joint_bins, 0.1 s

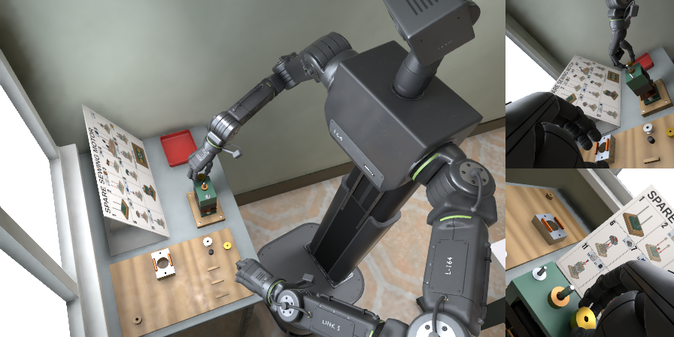R joints -23 40 -2 117 24 -52 18, 384 -312 157, 0 -1 -100, 100 8 0, 17, tips 13 26 104, 19 55 105, 5 55 105, -8 34 49, -18 34 44. L joints 92 43 -133 107 25 7 48, 441 65 256, 7 -29 -96, -24 92 -29, 19, tips 12 -24 104, 20 -55 105, 5 -55 105, -8 -34 56, -18 -33 50. Torso joints 941. Base. Camera 661 303 1220, -34 -44 -83, -85 52 8

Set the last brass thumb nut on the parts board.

128 130 130 131 130 125 128 8 128 128 128 128 128 128 128 128 128 128 128 128 128 128 128 128 128 128 128 128 128 128 61 128 128 128 128 128 128 128 128 128 128 128 128 128 128 128 128 128 128 128
